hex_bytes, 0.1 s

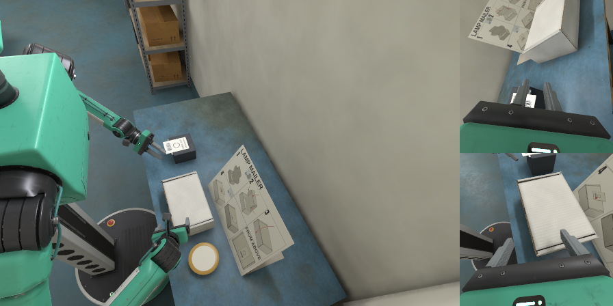R -144 910 319, -6 71 70, 97 -13 22, 95. L -250 942 661, 84 40 -37, -51 82 -26, 30. Base. Camera 1039, 6 81 59, 100 -8 0

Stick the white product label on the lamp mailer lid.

80080080080080080022971981C7258DF85F913B90800800800
